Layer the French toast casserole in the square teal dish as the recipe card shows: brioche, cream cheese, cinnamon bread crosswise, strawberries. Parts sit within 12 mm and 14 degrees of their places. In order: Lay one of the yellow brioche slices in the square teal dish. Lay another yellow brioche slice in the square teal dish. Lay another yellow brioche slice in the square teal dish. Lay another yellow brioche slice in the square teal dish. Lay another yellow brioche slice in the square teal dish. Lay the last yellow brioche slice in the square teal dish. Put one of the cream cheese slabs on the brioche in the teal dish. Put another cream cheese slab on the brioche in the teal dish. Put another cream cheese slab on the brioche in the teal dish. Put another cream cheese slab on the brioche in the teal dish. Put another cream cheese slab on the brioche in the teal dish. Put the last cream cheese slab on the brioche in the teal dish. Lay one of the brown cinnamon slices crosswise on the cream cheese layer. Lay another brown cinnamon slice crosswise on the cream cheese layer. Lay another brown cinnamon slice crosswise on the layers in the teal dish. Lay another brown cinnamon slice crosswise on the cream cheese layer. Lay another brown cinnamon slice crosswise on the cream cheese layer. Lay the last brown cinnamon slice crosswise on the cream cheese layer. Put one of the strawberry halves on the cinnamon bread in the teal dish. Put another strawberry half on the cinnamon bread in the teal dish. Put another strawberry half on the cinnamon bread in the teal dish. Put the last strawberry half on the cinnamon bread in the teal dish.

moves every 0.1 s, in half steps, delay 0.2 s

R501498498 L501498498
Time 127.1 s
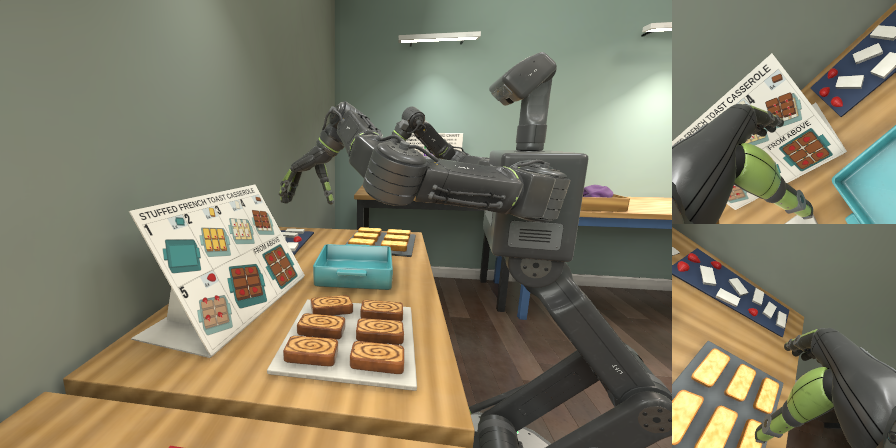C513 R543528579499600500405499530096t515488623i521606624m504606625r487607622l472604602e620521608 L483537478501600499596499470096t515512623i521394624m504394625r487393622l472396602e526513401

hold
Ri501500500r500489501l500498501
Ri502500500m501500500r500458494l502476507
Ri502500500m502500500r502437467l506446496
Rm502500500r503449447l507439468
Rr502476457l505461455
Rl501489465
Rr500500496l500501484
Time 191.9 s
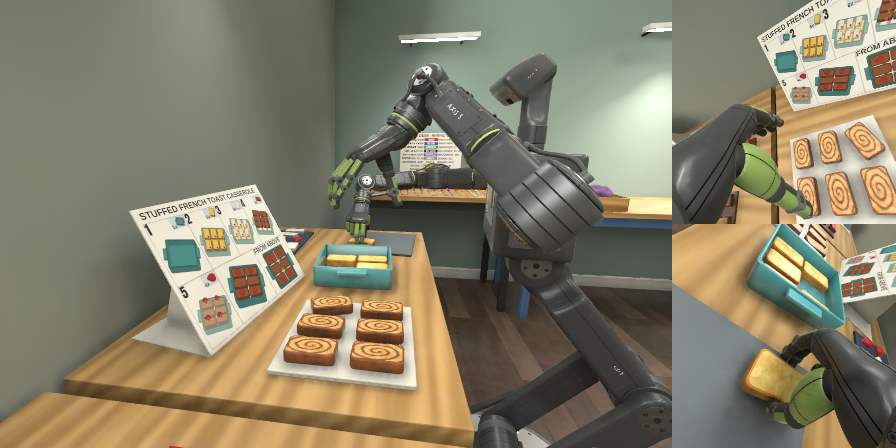C513 R524588563500600500471500404047t515516624i523579625m507577625r490540564l478539558e601535602 L515527412500600500599500513096t515512623i521394624m504394625r487393622l472396602e565519355

R480430431499494498500
R471442408500492500500
R466462395500492500500
R464476389500492500500e429482451
R464482388500492500500
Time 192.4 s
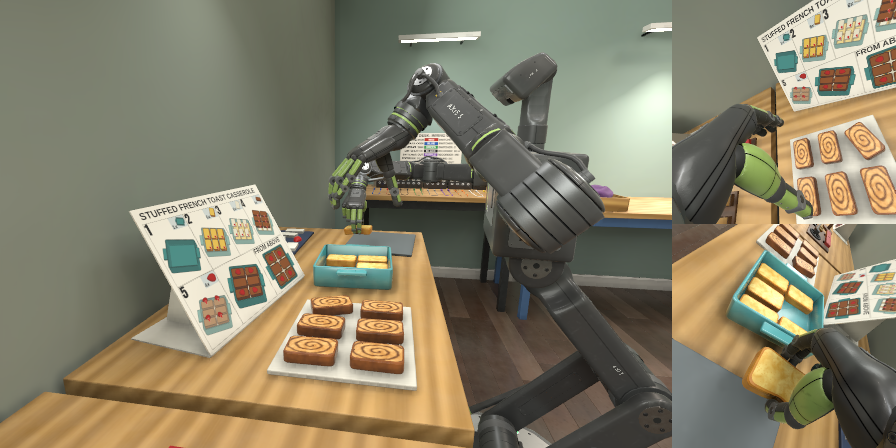C513 R520572549500600500475500403047t515516624i523579625m507577625r490540564l478539558e592528598 L515527412500600500599500513096t515512623i521394624m504394625r487393622l472396602e565519355

R466488387500490500500
R466492387499490502500
R467500391499492502500e439498425
R469506401501494502500e447496425
R479518427501496502500e464508441
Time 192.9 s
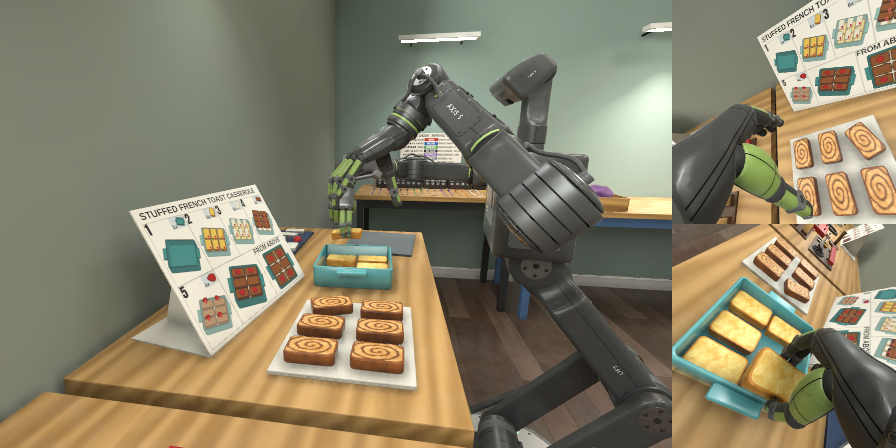C513 R509568518501600500484500401047t515516624i523579625m507577625r490540564l478539558e573526581 L515527412500600500599500513096t515512623i521394624m504394625r487393622l472396602e564519355

R488526454e477514461
R497518480498498501500
hold
R503498503499500502500
hold
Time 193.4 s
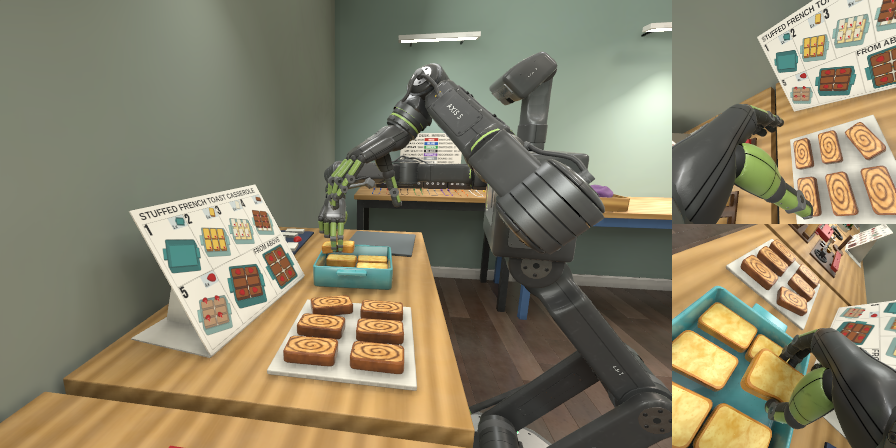C513 R503573500501600501488501401047t515516624i523579625m507577625r490540564l478539558e564527567 L515528412500600500599500513096t515512623i521394624m504394625r487393622l472396602e565518355

hold
R504518501
R506540500
R505556503
R503560503
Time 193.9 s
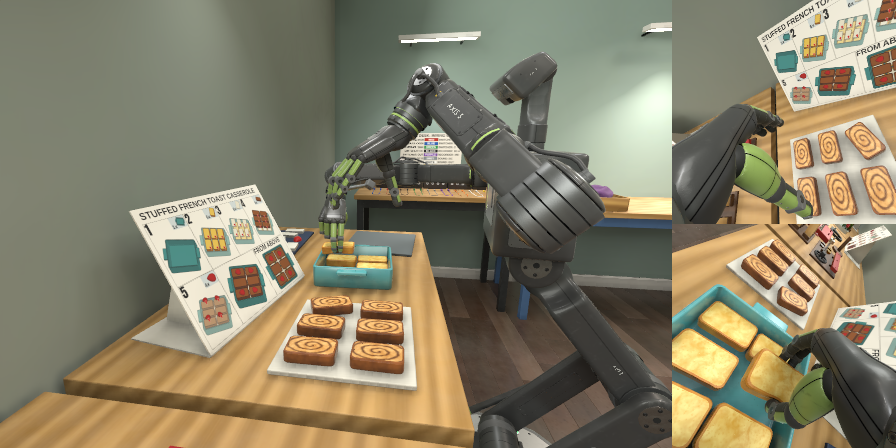C513 R503574500500600500488500401047t515516624i523579625m507577625r490540564l478539558e564528568 L515527412500600500599500513096t515512623i521394624m504394625r487393622l472396602e565518355

R502552501e498520494
R502536499e498512494
R502516499t500500501i500500501m500501500e501510498
R504504501t500497500i500503500m500504500r500500501l501500501
Rt500495500i500504500m500506500r500500502l501500502
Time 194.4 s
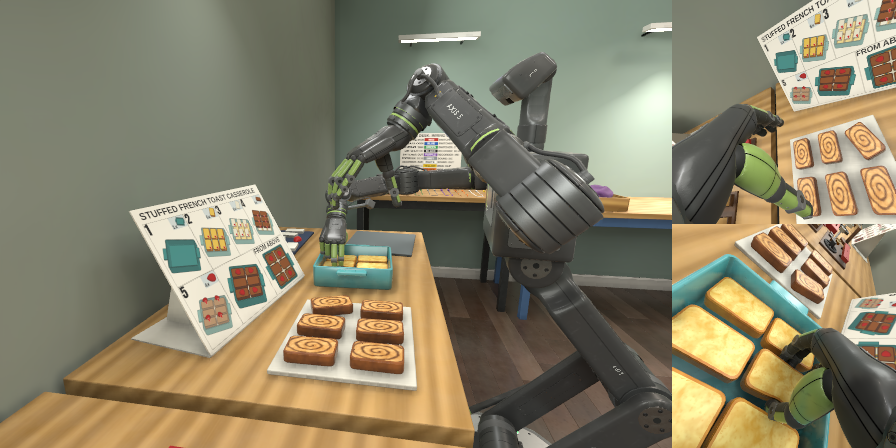C513 R503589500500600500488500401047t515516624i523578625m507577625r490540564l478539558e564535567 L515527412500600500599500513096t515512623i521394624m504394625r487393622l472396602e565518355

hold
Rm500504500l500500501
Rr500500501
hold
hold
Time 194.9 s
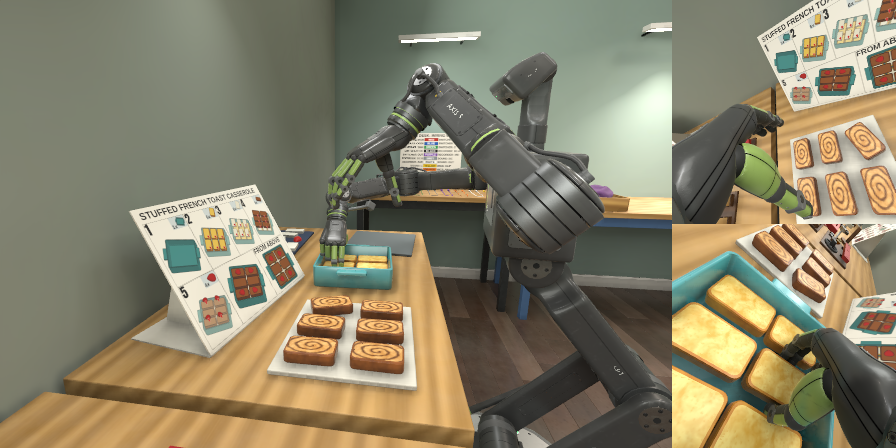C513 R503590500500600500488500401056t515511624i523582625m507583625r490540566l479539559e564536567 L515527412500600500599500513096t515512623i521394624m504394625r487393622l472396602e565518355

hold
R502468501
R503436503t500503500i500497500m500497500
R509408512500506500500i500499500m500499500r500500499l500500499
R521396525500514500500i500497500m500496500r499500500l501500500e516440537
R539404554500530500500t500502500i500499500m500499500r500500499l500500499
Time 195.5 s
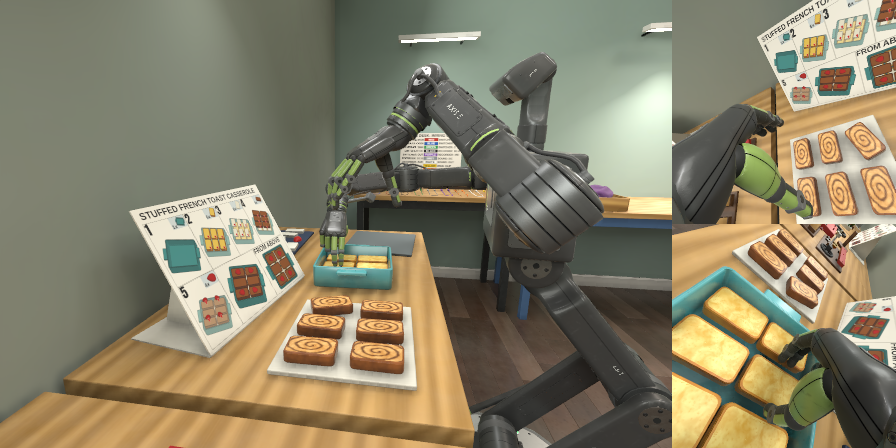C513 R504581500500600500487500401055t515512624i523581625m507582625r490540566l479539559e564533568 L515528412500600500599500513096t515512623i521394624m504394625r487393622l472396602e565518355

R558422578500546500500t500501500m500498500r500500501l500500501
R567436588499560498500t500502500i500499500r500500499l500500499
R567442590499568498500t500499500i501500500m499500500r500500501l500500501e599444583
R567448588499572498500t500500501m500499500
R569450587499572498500
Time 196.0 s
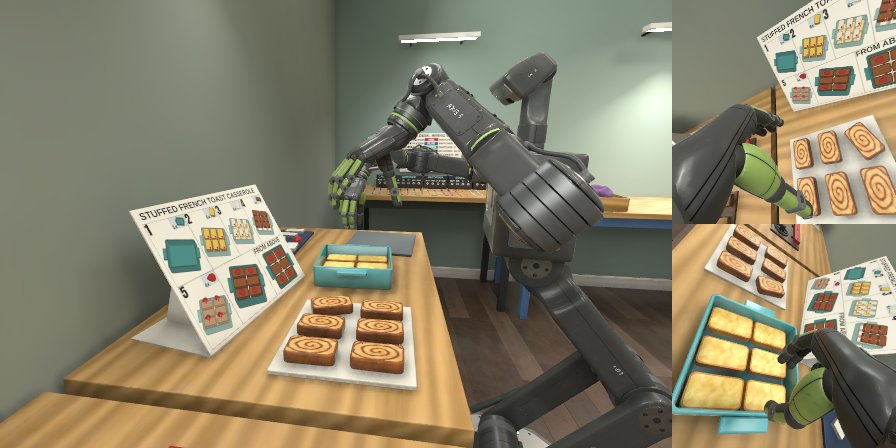C513 R517558518500600500449500414050t515515624i523579625m506580625r490540566l479539559e580518588 L515527412500600500599500513096t515512623i521394624m504394625r487393622l472396602e565518355

R569452589501572498500
R568454592501572498500
R568456592499574498500t500500499
R570458591499574498500
R570458593501572498500e584492513
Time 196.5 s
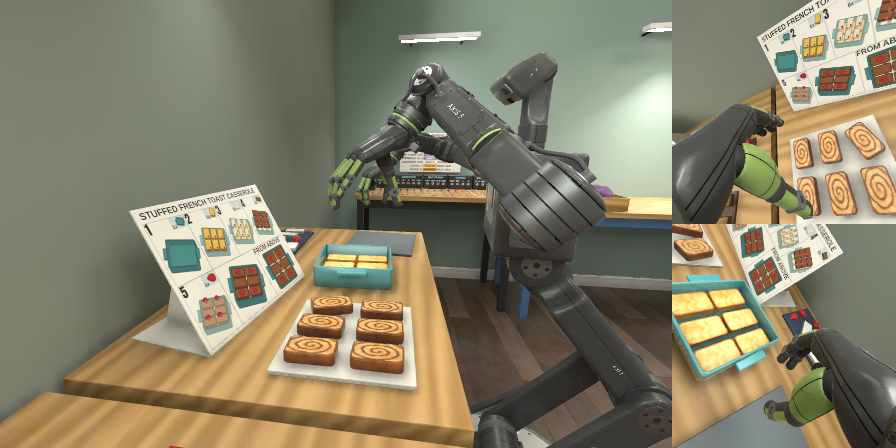C513 R534546540500600500408500460050t515514625i524580625m506579625r490540567l478539560e610508604 L515527412500600500599500513096t515512623i521394624m504394625r487393622l472396602e565518355

R568458594501572498500
R568460594501572498500
R568462594503572497500
R571462595503564497500
R568464592501552498500
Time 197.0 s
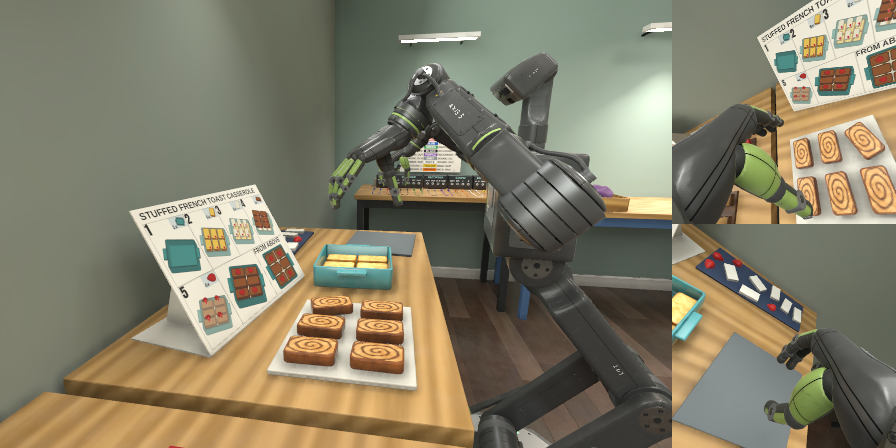C513 R555535568499600499406499535050t515514624i524580625m506579625r490540567l478539560e633509608 L516527412500600500599500513096t515512623i521394624m504394625r487393622l472396602e565518355

R556472578501538496500
R542480557501522496500
R523488531501510498500
hold
R500498500
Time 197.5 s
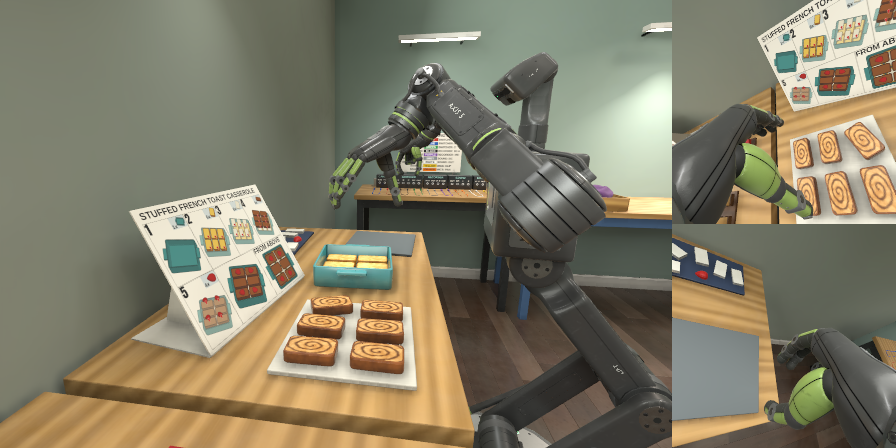C513 R570528588499600499426500567050t515514624i524580625m506579625r490540567l478539560e646515608 L516527412500600500599500513096t515512623i521394624m504394625r487393622l472396602e565518355

hold
R500498500499500498500
hold
B500499502
B500496509
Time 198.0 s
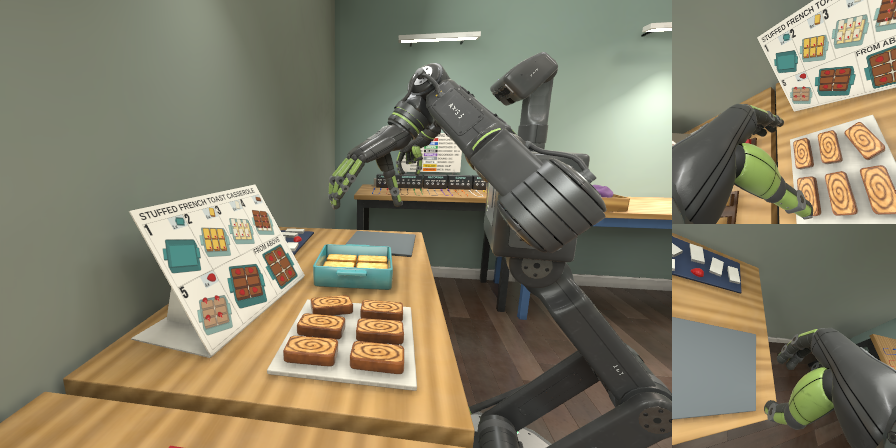C513 R570527589500600500426500567050t515514624i524580625m506579625r490540567l478539560e646515608 L516527412500600500599500513096t515512623i521394624m504394625r487393622l472396602e565518355

B500492519
B500488528
B500483537
B500479546
B500476554
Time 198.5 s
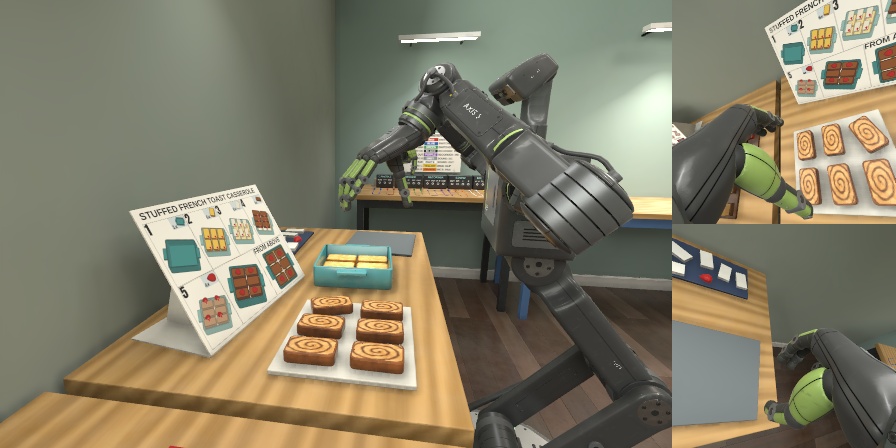C513 R564527588500600500422500562050t515514624i524580625m506579625r490540567l478539560e640515612 L521527409500600500598500520096t515512623i521394624m504394625r487393622l472396602e572518355

B500474561
B500471567
B501469571
B501467575
B501466578
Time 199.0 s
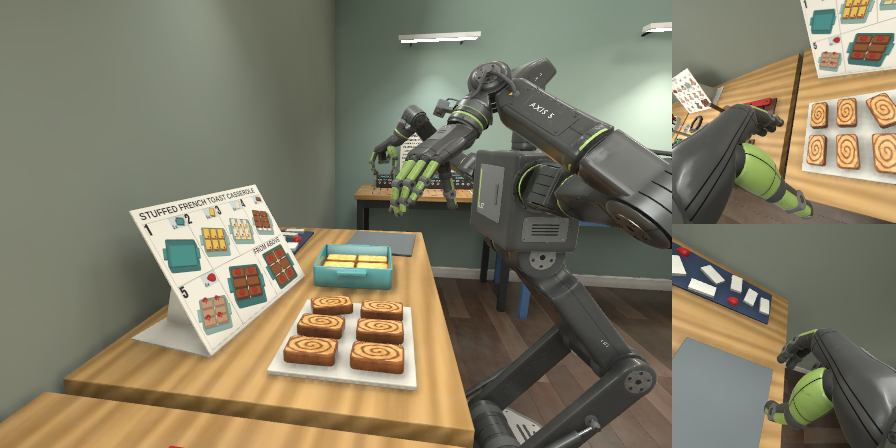C513 R543527585501600500410501543050t515514624i524580625m506579625r490540567l478539560e614515624 L542527400500600500591500541096t515512623i521394624m504394625r487393622l472396602e602518359

B501465579
B501465579
B501466578
B501467575
B501468572
